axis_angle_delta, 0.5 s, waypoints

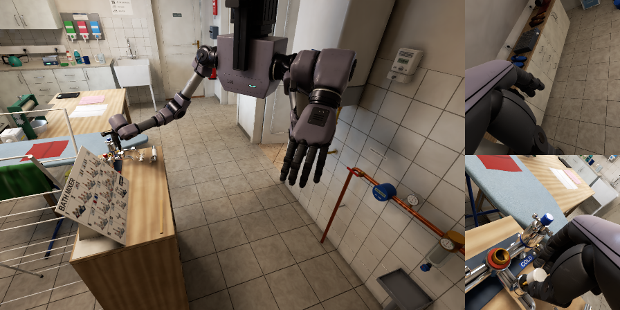R 428 -604 138, -1 -4 -100, -35 -94 4, 19, tips 15 28 125, 22 61 126, 5 62 126, -12 40 58, -27 38 54. L 592 425 530, 0 0 -100, -100 0 0, 96, tips 15 12 123, 26 -105 124, 5 -106 125, -16 -106 122, -40 -102 103. Base. Camera 1024 500 831, -72 -41 -57, -51 86 3

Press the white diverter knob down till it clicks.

right position: -0.6 0.9 2.3; rotation: 0.81 0.03 -0.58 2.6; gripper: 3.1; thumb: 0.0 -0.6 -0.1; index: 0.1 0.9 -0.1; middle: 0.0 0.7 -0.1; ring: 0.0 0.0 0.4; little: 0.0 0.0 0.3
left position: 0.0 0.0 0.0; thumb: 0.0 0.0 0.0
base: 0.0 0.0 0.0
